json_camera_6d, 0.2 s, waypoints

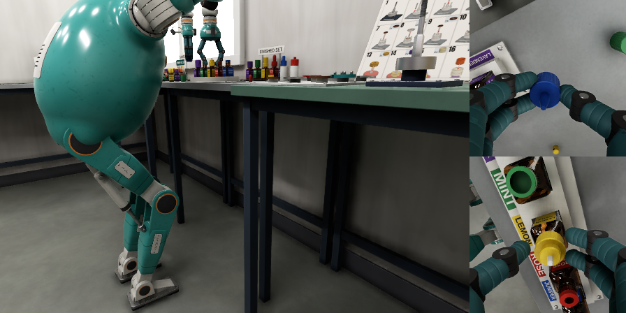R -102 -412 1217, 1 96 27, 94 -11 33, 32, tips 0 -25 146, 12 24 147, -12 24 147. L -227 -494 1390, 2 96 28, -15 -27 95, 17, tips 0 17 144, 12 -17 146, -12 -17 146. Base. Camera 883, -2 -96 -28
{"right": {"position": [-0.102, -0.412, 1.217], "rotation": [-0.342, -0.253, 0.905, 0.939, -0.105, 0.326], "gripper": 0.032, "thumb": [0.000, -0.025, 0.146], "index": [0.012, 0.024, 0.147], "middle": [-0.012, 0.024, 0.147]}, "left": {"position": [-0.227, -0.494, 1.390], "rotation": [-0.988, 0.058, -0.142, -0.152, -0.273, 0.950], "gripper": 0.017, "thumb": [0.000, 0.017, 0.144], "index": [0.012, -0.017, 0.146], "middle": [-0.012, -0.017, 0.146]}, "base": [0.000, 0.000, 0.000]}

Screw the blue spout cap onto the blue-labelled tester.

{"right": {"position": [-0.101, -0.412, 1.216], "rotation": [-0.720, -0.179, 0.671, 0.694, -0.205, 0.690], "gripper": 0.032, "thumb": [0.000, -0.025, 0.145], "index": [0.012, 0.024, 0.147], "middle": [-0.012, 0.024, 0.147]}, "left": {"position": [-0.227, -0.494, 1.390], "rotation": [-0.973, 0.079, -0.218, -0.231, -0.267, 0.936], "gripper": 0.003, "thumb": [0.000, -0.014, 0.127], "index": [0.012, 0.008, 0.133], "middle": [-0.012, 0.012, 0.132]}, "base": [0.000, 0.000, 0.000]}
